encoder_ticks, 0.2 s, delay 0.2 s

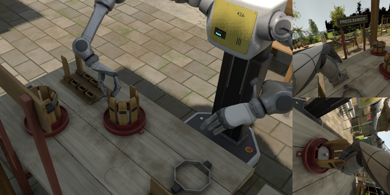R joints 89 55 -122 68 -2 64 14, 693 -204 158, 38 42 -82, -75 66 -1, 6, tips 18 45 132, 26 67 135, 7 66 133, -11 75 131. L joints 37 83 -35 122 69 -31 51, 646 291 302, 20 -51 -83, -93 17 -33, 24, tips 14 -22 134, 17 -79 135, 7 -47 80, -11 -44 71. Torso joints 705. Base. Camera 1287 653 1048, -52 -54 -66, -72 69 1
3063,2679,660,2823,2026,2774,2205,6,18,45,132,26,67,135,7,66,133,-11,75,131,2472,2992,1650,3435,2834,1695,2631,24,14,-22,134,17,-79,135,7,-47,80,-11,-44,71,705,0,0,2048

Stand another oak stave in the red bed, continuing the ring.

3088,2692,656,2835,2023,2784,2220,9,17,42,132,26,69,135,7,67,133,-11,77,131,2471,2993,1650,3436,2834,1696,2632,25,14,-23,134,17,-78,135,7,-47,80,-11,-44,71,705,0,0,2048
